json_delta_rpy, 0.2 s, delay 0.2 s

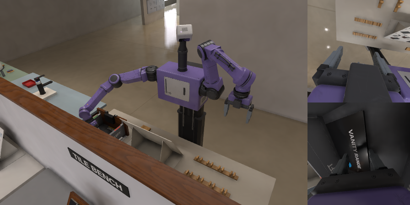R 517 -476 46, 0 46 -89, 0 -89 -46, 60. L 345 465 499, 0 0 -100, 0 -100 0, 94. Base. Camera 1213 651 1157, -65 -51 -56, -59 81 -6

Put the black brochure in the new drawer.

{"right": {"position": {"x": 0.6, "y": -9.2, "z": 1.0}}}
